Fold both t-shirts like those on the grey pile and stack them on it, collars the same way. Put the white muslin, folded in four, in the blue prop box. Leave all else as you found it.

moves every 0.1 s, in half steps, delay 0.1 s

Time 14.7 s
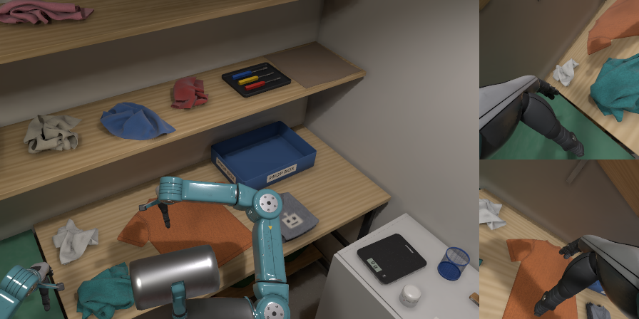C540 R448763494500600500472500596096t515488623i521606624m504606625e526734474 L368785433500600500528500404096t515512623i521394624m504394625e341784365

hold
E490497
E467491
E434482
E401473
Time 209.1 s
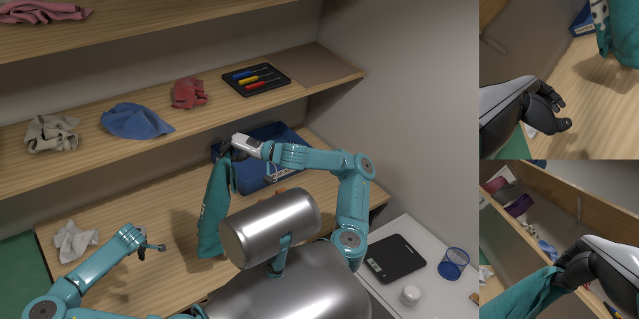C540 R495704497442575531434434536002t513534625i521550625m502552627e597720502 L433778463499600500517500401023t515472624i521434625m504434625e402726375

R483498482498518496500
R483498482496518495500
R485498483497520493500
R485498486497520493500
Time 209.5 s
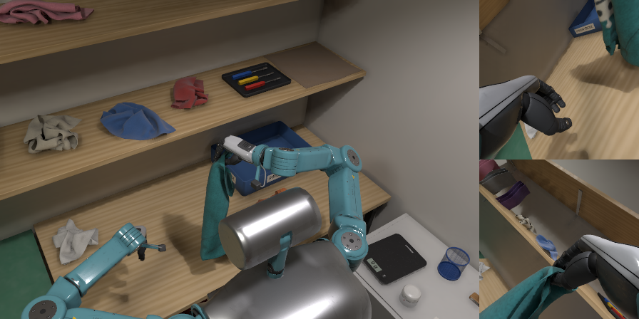C540 R492704493449578537438437546002t512534625i521550625m502552627e585713503 L433778463499600500517500401023t515472624i521434625m504434625e402726375

R489498488496520495500
R490500486497520498500
R490500486498520499500e460466489
R489500488497520498500e466460486
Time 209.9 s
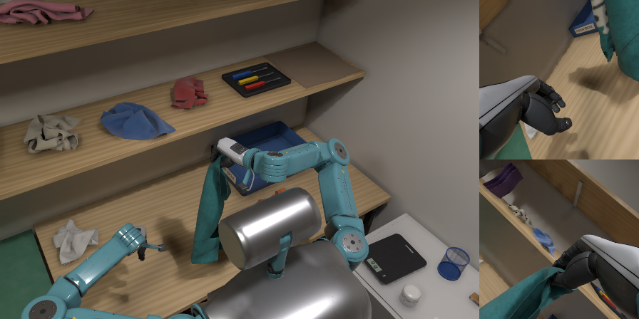C540 R489704490457580542443440557002t512534625i521550625m502552627e574707502 L433778463499600500517500401023t515472624i521434625m504434625e402726375

R490498489497520498500e468454480
R490498489497520498500e473452478
R492500490497520498500t508541480e478448474
R492500490497520498500e478452474
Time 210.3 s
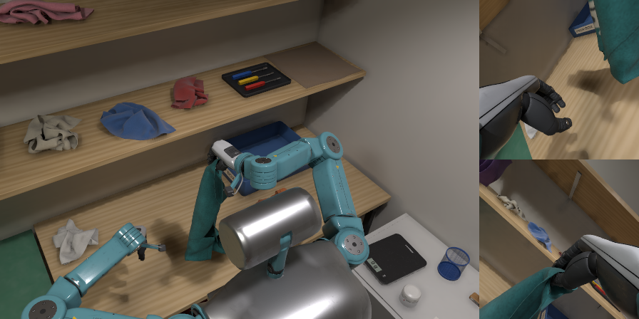C540 R487704488465582546452442566002t512534625i521550625m502552627e568698498 L433778463499600500517500401023t515472624i521434625m504434625e402726375

R493500493497520498500e476460475
R493500493497518498500e476466475
R494498494498518499500e476472478
R494498494498516499500e476476478
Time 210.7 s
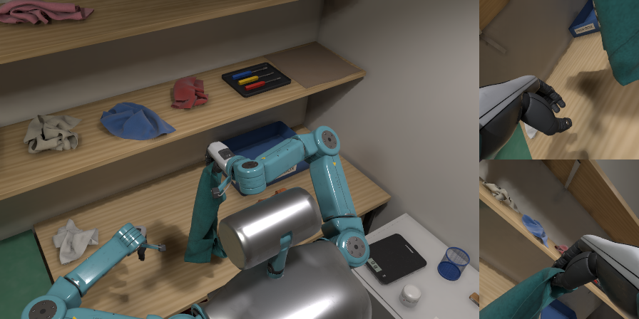C540 R486704486473583548461445574002t511534625i521550625m502552627e563689493 L433778463499600500517500401023t515472624i521434625m504434625e402726375

R496500495499516497500e479476477
R496500495497516498500
R495498497497516498500e483478478
R497498498498514499500e489474476
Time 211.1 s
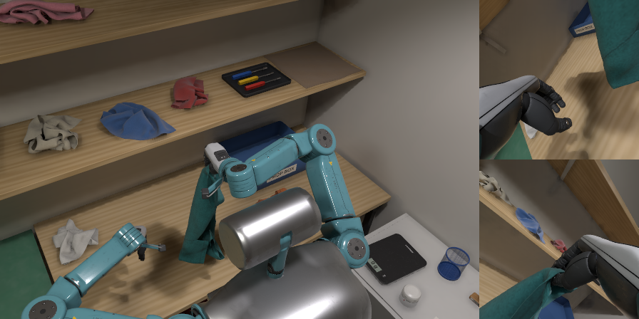C540 R485704485480584550470446579002t511534625i521549625m502552627e558684489 L433778463499600500517500401023t515472624i521434625m504434625e402726375

R498498499498512499500e492476479
R500500500498512499500
R500500500e495490490
Re502494494
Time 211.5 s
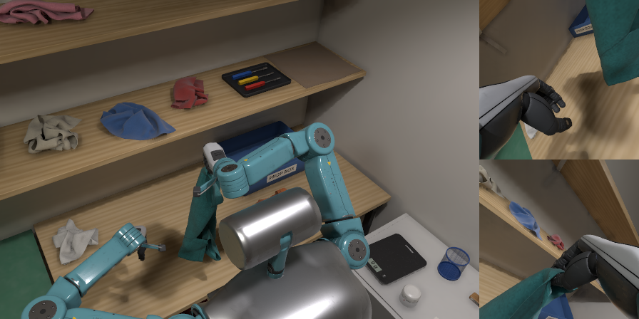C540 R485704485486585550477448582002t511534625i521549625m502552627e556680484 L433778463499600500517500401023t515472624i521434625m504434625e402726374

hold
hold
hold
hold
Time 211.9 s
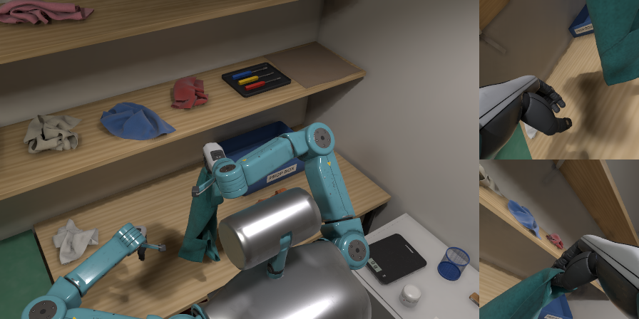C540 R485704485487585551478448582002t511534625i521549625m502552627e556679483 L433778463499600500517500401023t515472624i521434625m504434625e402726375

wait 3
R498502499
hold
R498500499
hold
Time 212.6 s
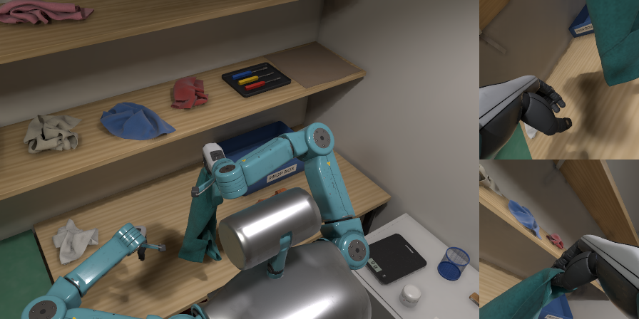C540 R485704485486585551478448582002t511534625i521549625m502552627e556679484 L433778463499600500517500401023t515472624i521434625m504434625e402726374

hold
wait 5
R499500502e502494497 L498492503502498494500t500504500i500496500m500496500
R498500503e506490494 L496486507504496486500t500509500i500491500m500491500
R497500505e507488493 L495480508505494482500t500509500i500491500m500491500
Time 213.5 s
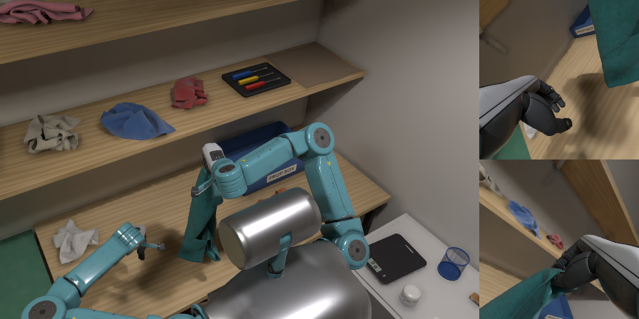C540 R485704485486585551478448582002t511534625i521549625m502552627e556678483 L433777463503600501518500402027t515474624i521432625m504432625e402726374

R497500505e507490493 L497480508505494482500
R497498508e507490493 L496476510506494480500
R496500510e507490493 L496476510506494480500
R495498508e507488493 L499474509507492478500
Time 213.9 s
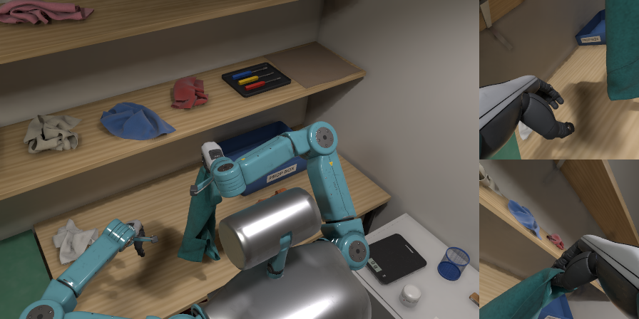C540 R484704487487585551478448582002t511534625i521549625m502552627e557676482 L433772465517598505522501403042t515482624i521425625m504424626e401726372

R495500508e506490494 L502474508506492475500
R495500508e506490494 L501472510506492475500
R495500508e505492492 L502472508507492474500
R494498510e505492492 L503470507507492474500
